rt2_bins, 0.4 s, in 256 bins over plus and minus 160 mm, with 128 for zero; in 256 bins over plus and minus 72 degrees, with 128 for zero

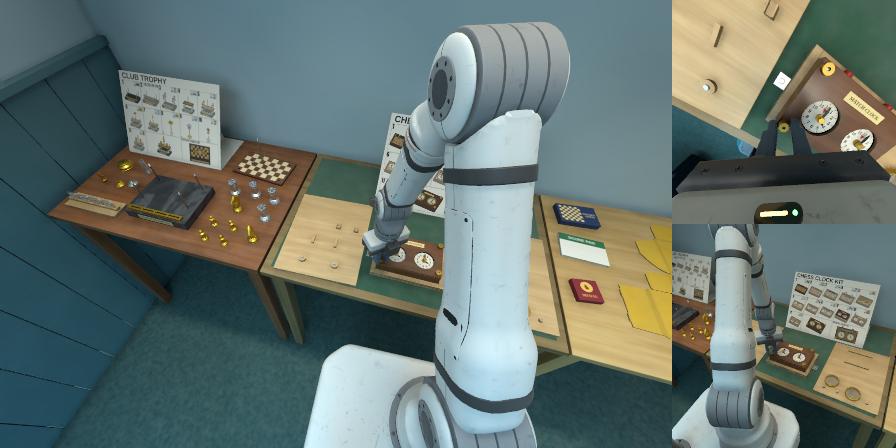R 437 132 64, 0 0 -100, 58 -81 0, 19. Base. Camera -3 166 764, 60 13 -79, 21 -98 0

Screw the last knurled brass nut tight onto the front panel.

0 128 128 129 128 128 212 211 128 128 128
